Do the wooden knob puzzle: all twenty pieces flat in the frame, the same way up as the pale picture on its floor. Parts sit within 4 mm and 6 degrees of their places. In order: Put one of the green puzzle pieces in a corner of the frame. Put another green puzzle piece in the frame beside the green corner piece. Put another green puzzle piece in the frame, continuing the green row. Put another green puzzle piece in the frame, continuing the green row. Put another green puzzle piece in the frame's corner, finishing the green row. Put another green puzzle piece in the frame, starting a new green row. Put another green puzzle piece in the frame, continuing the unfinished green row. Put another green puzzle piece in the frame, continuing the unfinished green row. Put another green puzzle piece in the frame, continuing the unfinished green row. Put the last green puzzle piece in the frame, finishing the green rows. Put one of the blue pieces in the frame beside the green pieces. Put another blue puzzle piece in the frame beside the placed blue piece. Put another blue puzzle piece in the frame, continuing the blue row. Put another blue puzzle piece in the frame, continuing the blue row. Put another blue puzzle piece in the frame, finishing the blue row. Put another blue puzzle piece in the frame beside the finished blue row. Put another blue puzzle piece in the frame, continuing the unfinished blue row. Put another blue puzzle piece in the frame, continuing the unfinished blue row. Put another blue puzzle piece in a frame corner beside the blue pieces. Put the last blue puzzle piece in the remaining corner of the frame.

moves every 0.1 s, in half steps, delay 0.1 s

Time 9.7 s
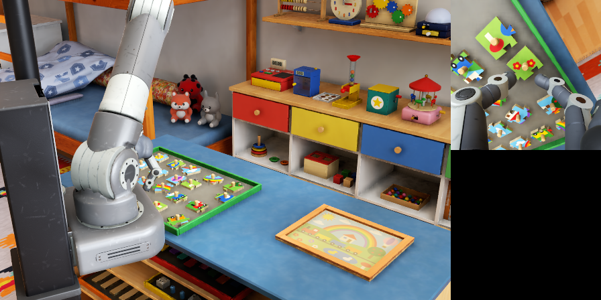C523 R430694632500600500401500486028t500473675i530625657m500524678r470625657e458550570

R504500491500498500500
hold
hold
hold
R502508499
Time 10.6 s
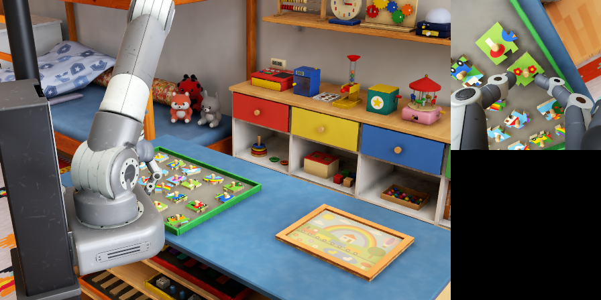C523 R431697631500600500401500485028t500473675i530625657m500524678r470625657e459551570

R502516499
R501512498
R501510498
R501508498
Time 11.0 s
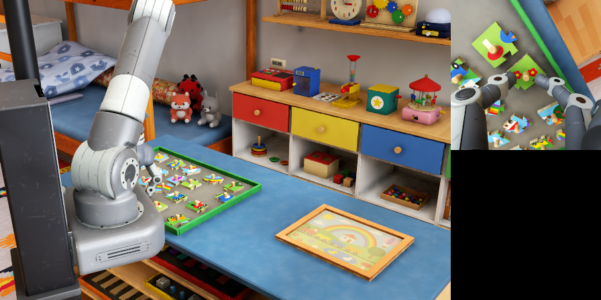C523 R431700631500600500401500485028t500473675i530625657m500524678r470625657e459552572

R501508498
hold
R499502498
hold
hold
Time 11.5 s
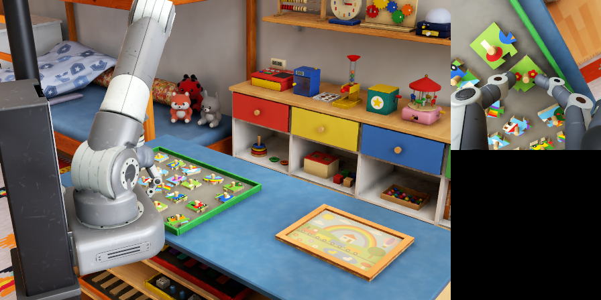C523 R430701631500600500401500485028t500473675i530625657m500524678r470625657e459553573

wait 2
R501502498
R501504498
R501506498
R501506498
hold
Rt500500501
hold
Rm500501501
Rt500503501m500497501
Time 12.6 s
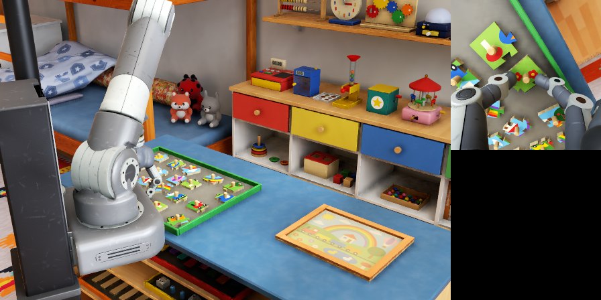C523 R431701631501600500401501485027t500474676i530625657m500524678r470625657e459553573

R499504498t500505500m500496500
R499502498m500495500
Rt500506500m500494500
Rt500506500m500495500
R499502498t500505500m500495500
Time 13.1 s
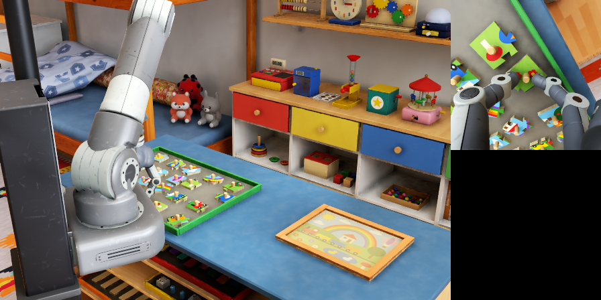C523 R430701631500600500401500485017t500478676i530625657m500519678r470625657e459553573

Rt500506500m500495500
Rt500506500m500495500
Rt500506500m500500499
Rt500503499i500499501m500495498r500499501
Rt500506497i500495505m500487495r500495505
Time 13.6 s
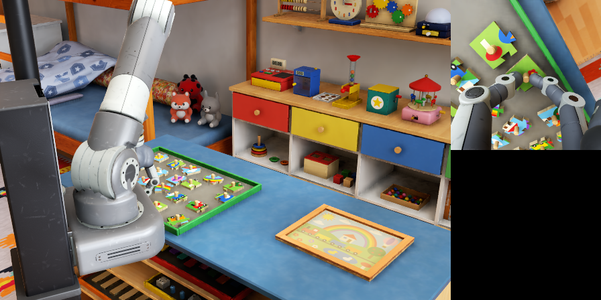C523 R430701631500600500401500485008t500484677i530625657m500516679r470625657e459553573

R501496498t500509495i500493506m500480492r500493506
R501488498t500510495i500493506m500480492r500493506
R501476498t500512495i500492506r500492506
R501468498i500492506r500492506
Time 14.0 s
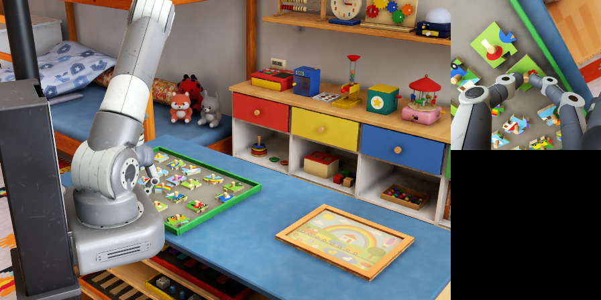C523 R430699631500600500401500485006t500484676i530619662m500514678r470619662e459553572

R501470498i500492506r500492506
R501476498i500492505r500492505
R499486498i500492505r500492505
hold
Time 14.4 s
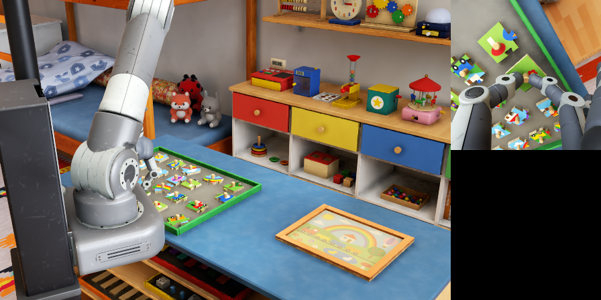C523 R430693631500600500401500485006t500484676i530609669m500514678r470609669e459549568

Ri500494503r500494503
hold
R503500497i500496502r500496502
R511494495500504500500i500495502r500495502
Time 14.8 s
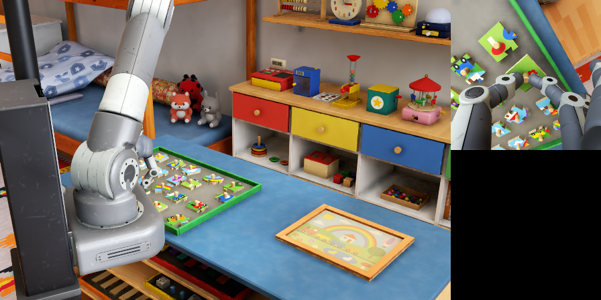C523 R430692631500600500401500485006t500484676i530601674m500514678r470601674e459549568

R522488490500508500500
R541486481500516500500
R563486471501524502500i500498501r500498501
R587490463501534502500
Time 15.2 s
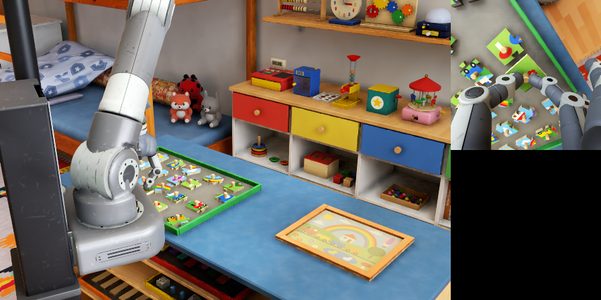C523 R435690629500600500400500491006t500484676i530596676m500514678r470596676e460547564

R606494454500542500500e518488473
R619498448500546500500
R626500444500550500500
R630502443498550501500
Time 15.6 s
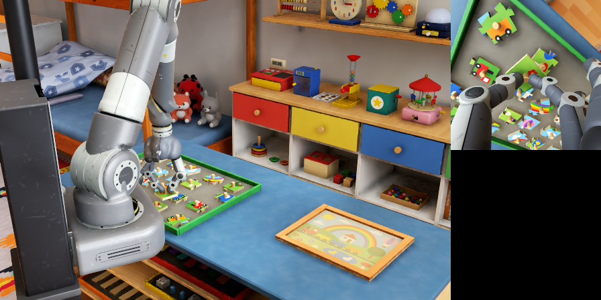C523 R456688620500600501402500521006t500484676i530595676m500514678r470595676e465542554

R628502444498550501500
R628502446499550498500
R628502444499550498500
R628500444500550500500
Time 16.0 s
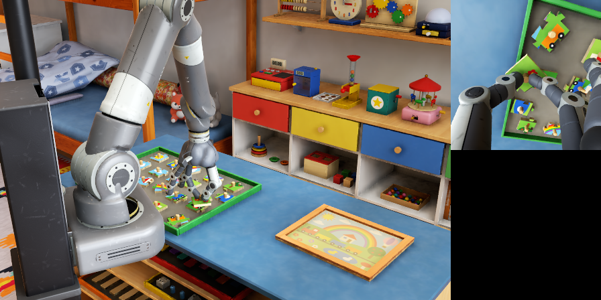C523 R484689607500600500418500557006t500484676i530595676m500514678r470595676e472541545

R628502444500550500500
R628502444498550501500
R628502446498552499500
R627502446499550498500
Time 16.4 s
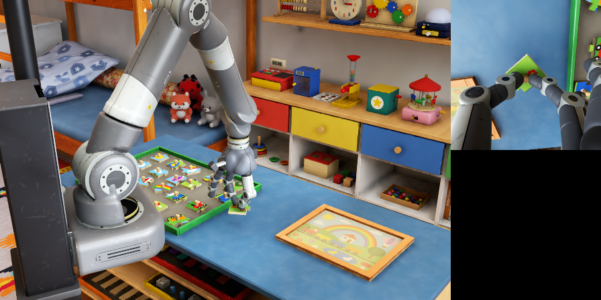C523 R512689595499600500445499584006t500484676i530595676m500514678r470595676e481542539

R619502448499546498500
R607504451499542498500
R593510459500536500500
R572518469500528500500
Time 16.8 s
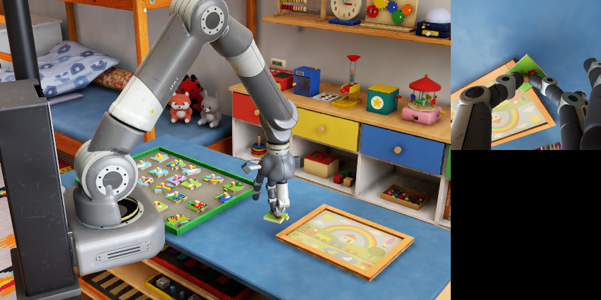C523 R538689583500600500479500598006t500484676i530595676m500514678r470595676e490547536

R556522475499522498500
R531522486501512498500
R514520492501506498500
R505514497
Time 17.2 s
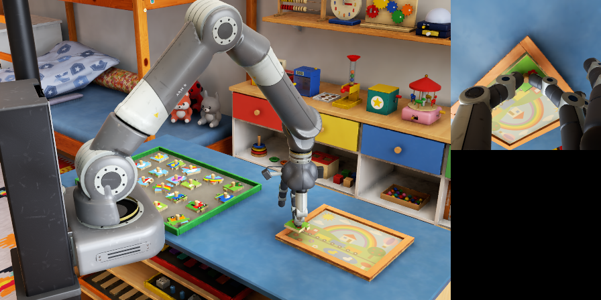C523 R550692578499600500495500600006t500484676i530595676m500514678r470595676e497552535

hold
hold
R501500498
R501502498
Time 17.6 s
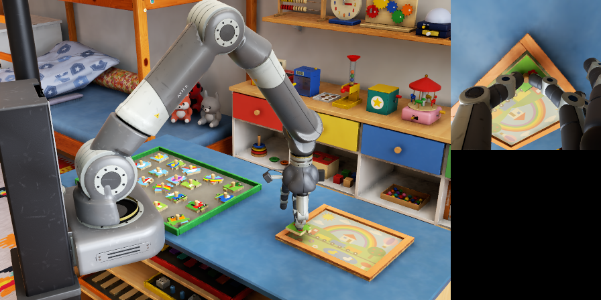C523 R551694578500600500497500600006t500484676i530595676m500514678r470595676e498553535

R501510498
R499520498
R502522499
R502518499
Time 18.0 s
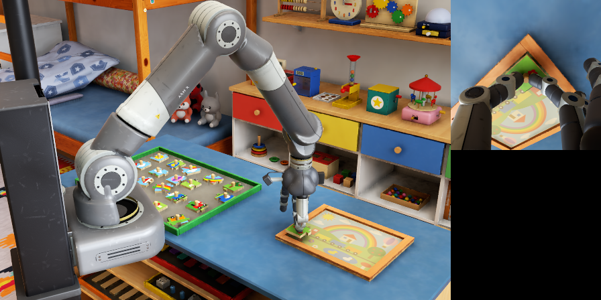C523 R551696577500600500497500600006t500484676i530595676m500514678r470595676e499553536

R501516498
R499514498
R499514498
R502512499
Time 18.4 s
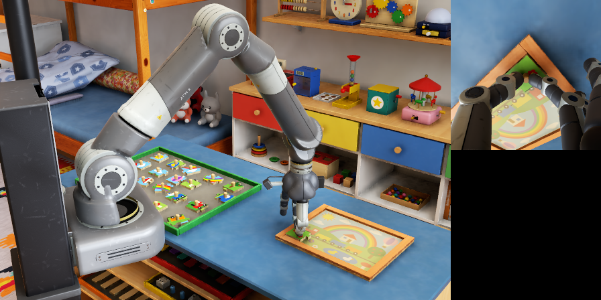C523 R551700578500600500497500600006t500484676i530595676m500514678r470595676e500555537

R501508498
hold
R499502498
hold
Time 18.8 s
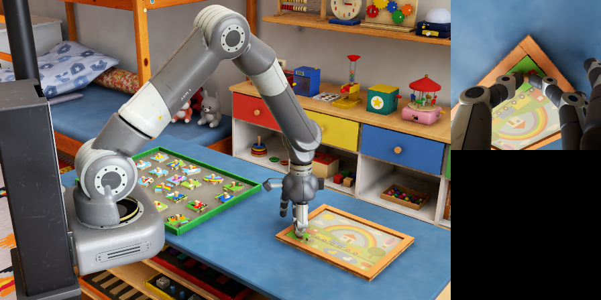C523 R551701578500600500497500600006t500484676i530595676m500514678r470595676e501556537

hold
hold
hold
R500504500
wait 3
Rt500506498m500491497
Rt500499500m500499500
Rt500498500m500501500
Rt500497500m500503500
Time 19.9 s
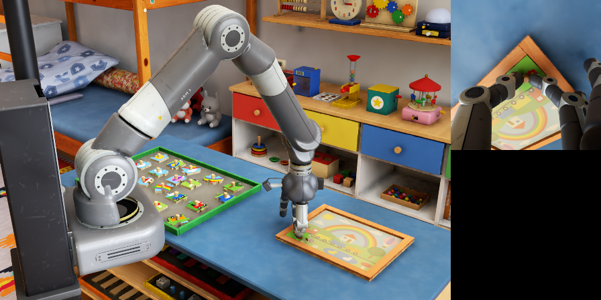C523 R551701578500600500497500600008t500483676i530595676m500515679r470595676e501556537

Rt500497500m500504500
R501500498t500492500i500509496m500508500r500509496
R499490498t500489500i500517491m500510499r500517491
R499478502t500492500i500520488m500507500r500520488
R488462511t500497500i500518487m500503500r500518487
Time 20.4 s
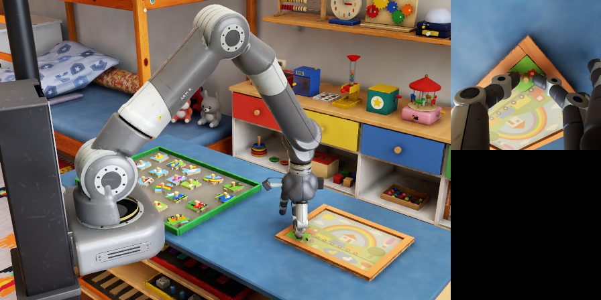C523 R550700578500600500497500600022t500476676i530604672m500522678r470604672e500555537

R476452525i500512491r500512491
R452456548i500508493r500508493
R431470568i500504496r500504496
R416488582i500502498r500502498
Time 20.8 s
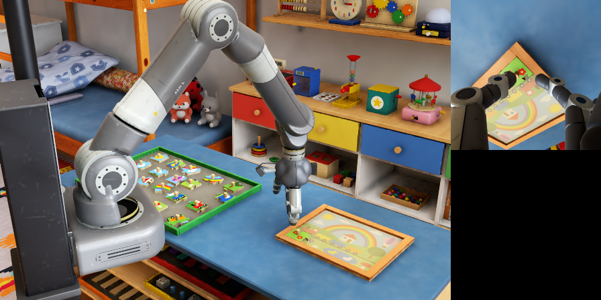C523 R545690584501600501497499600029t500473676i530623659m500525678r470623659e493550538

R412498589i500503497r500503497
R410502590i500503497r500503497
R410502590501498502500i500505496r500505496
R410502590i500505496r500505496
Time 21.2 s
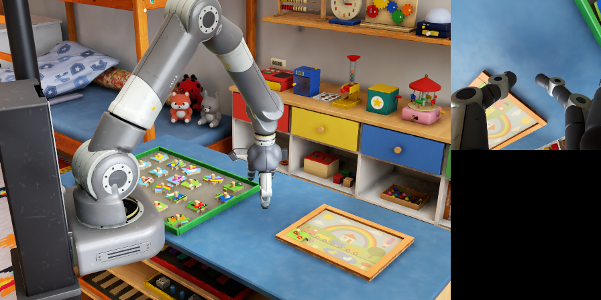C523 R528689601500600500497500600029t500473676i530620661m500525678r470620661e484548547

R410502590
R408502590i500503497r500503497e454518568
R408502590500498500500
R410500592
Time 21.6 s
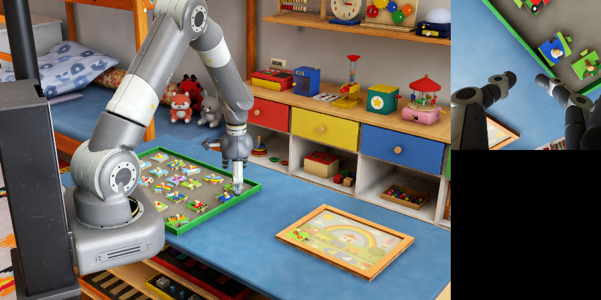C523 R508689622500600500496500600029t500473676i530624658m500525678r470624658e476549558

R410500590
R413500585
R418502581
R427506571
